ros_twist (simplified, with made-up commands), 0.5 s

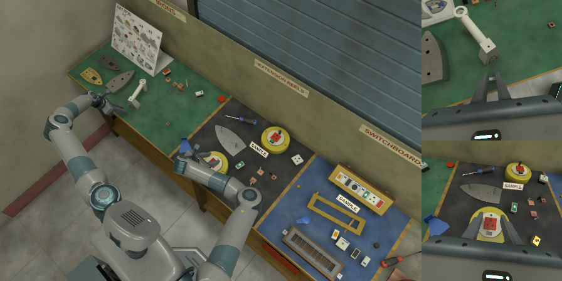R 574 223 104, 67 -1 -74, -1 -100 0, 51. L 457 845 27, 49 -7 -87, -14 -99 0, 22. Camera 105 -362 1657, 30 38 -88, 71 -70 -6

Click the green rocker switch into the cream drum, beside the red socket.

right_twist: {linear: {x: 0.022, y: -0.031, z: 0.006}, angular: {x: 0.00, y: 0.00, z: 0.00}}
right_gripper: {position: 0.051}
left_twist: {linear: {x: 0.000, y: 0.000, z: 0.020}, angular: {x: 0.00, y: 0.00, z: 0.00}}
left_gripper: {position: 0.000}
